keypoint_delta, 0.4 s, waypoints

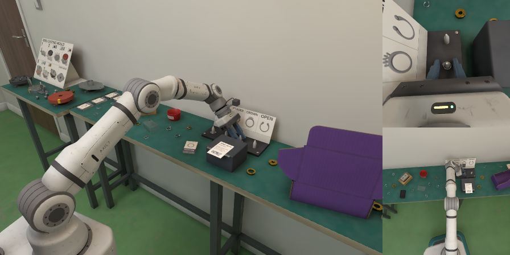R 188 613 962, 52 77 -36, -57 0 -82, 33. Base. Camera 1442, -2 50 87, 100 3 0

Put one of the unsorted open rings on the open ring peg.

R497491502503499503497499495
